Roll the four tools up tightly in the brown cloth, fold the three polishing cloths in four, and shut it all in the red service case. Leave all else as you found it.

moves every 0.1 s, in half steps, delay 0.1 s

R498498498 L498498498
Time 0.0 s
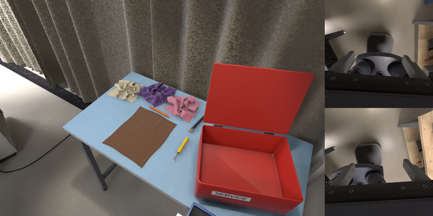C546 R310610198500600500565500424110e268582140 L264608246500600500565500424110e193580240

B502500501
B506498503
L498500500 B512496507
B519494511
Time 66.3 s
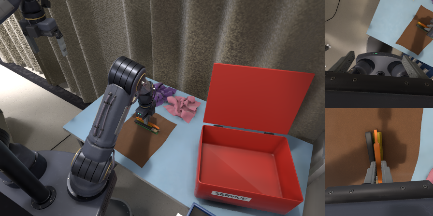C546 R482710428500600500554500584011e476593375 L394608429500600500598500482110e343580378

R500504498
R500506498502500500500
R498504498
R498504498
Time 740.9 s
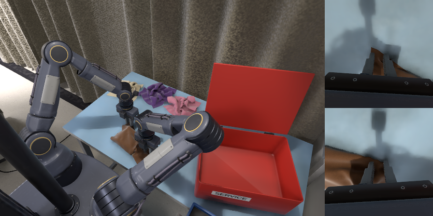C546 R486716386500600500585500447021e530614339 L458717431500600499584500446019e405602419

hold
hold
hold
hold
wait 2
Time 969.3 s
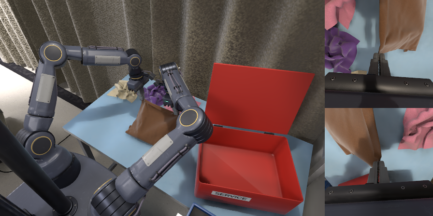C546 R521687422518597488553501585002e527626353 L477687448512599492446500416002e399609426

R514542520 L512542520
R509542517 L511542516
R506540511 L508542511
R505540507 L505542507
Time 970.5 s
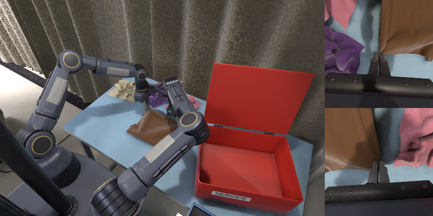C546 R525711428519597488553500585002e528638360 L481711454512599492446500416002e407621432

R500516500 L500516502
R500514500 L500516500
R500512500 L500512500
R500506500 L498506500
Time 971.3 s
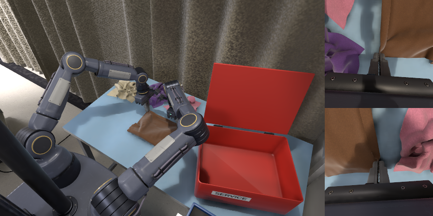C546 R525715429519597488553500585002e529640361 L481715455512599493446500416002e408624433

R500500498 L500498500
R502500500 L499500504
L499502506
R502500500 L499502508
R502502498 L499500506
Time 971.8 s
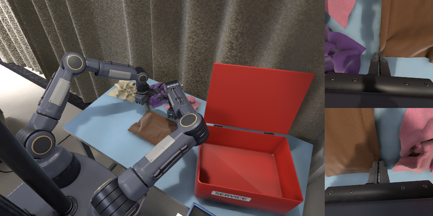C546 R526715429519598488553500585002e529640361 L482715456512599493446500416002e408624434

L497500507
hold
hold
hold
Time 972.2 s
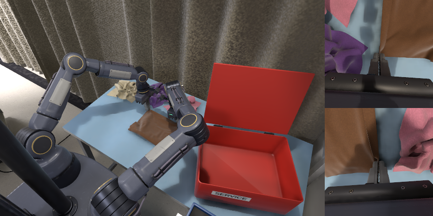C546 R526715429519598488553500585002e529640361 L481716457512599492446500416002e408625434

hold
R500498498500500498518 L498498498500498500518
hold
L498498500500500500500
hold
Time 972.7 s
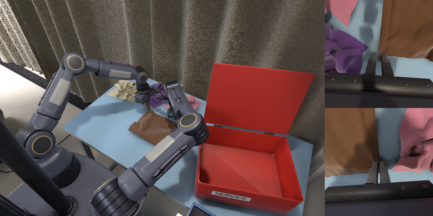C546 R526715429519597488553500585011e529640361 L481716457512599492447500415018e408625434

hold
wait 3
R500496500 L500496498500500500503
R500492500500500500504 L500490498500500500504
R500484498 L500482498
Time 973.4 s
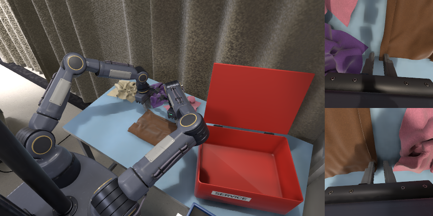C546 R526715429519597488553500585020e528640361 L481716458512599492447500415020e408625434

R498478498502500500510 L499476496500500500506
R497474492502500502500 L495476493
R493476485502500502507e509492484 L489476486500500500507
R489480470503500504500 L477478476500500498500
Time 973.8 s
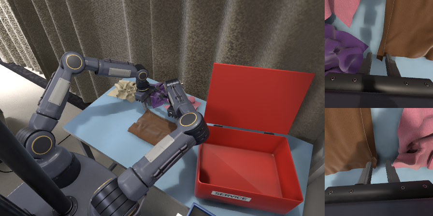C546 R526711428519598489553500585036e529637359 L481711457512599492447500415036e407622433

R482484456503500506507 L467482463500500498507e462474494
R481484447503500508500 L460486456499500496500
R478486445503500508506 L459488452497500496506
R476486441505500507500 L457486451497500496500
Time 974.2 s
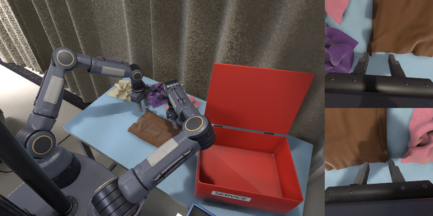C546 R522708420515598491553500585050e534632349 L474708449514599492447501415050e398615431

R476488441505500507507 L457486451498500498507
R476488443503500508500e517482448 L457488451498500498500
R478488443503500508503e516486451 L457488451497500496503
R476490445503500508500 L459488452497500496500
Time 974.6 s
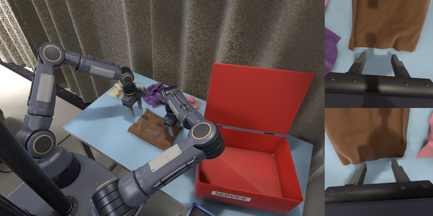C546 R518706408510599494553499585060e537628338 L466706440515598491447500415060e390608427

R479490447503500506500 L462488458
R483492460503500504500 L472492466498500498500
R489494473501500504500 L480494477
R494496489
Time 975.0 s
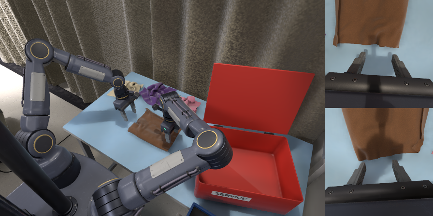C546 R514704399507600497553499585060e538624330 L459704432517598489447500415060e384604423

L495498497
hold
hold
R498502498500500500493 L501502496500500502493
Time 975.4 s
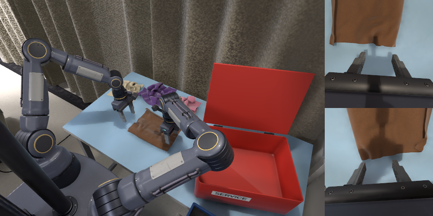C546 R514704398506600496553500585060e538624330 L458704431517598489447500415060e384603423

R496508499500500502500 L505508493503500506500
R494516499501500504500 L510516488506502509500
R492520499501500506493 L516520485509502515493
R490524502503500506500 L517524481509500517500
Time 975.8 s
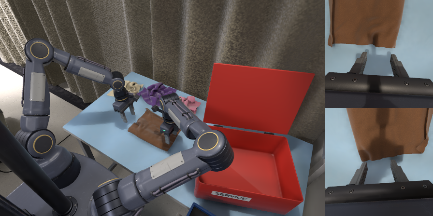C546 R513706398504600497553501585048e539626330 L460706430513599491446499416047e390604423

R490526502503500508493e511526504 L517526481509500517493
R490526500e511526504 L513526483507500515500
R492524501501500504493 L510524488506500511493
R494522501 L505522493503500508500
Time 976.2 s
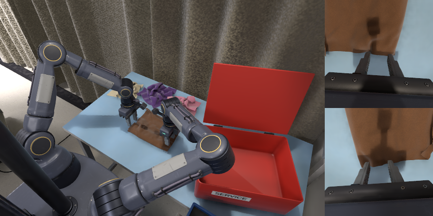C546 R511711399500600498553502585034e541630331 L464711426501600497447498416033e401606423

R496518501500500502500 L502520498
R498512498 L500514498
R500508498 L500506498
L498502498
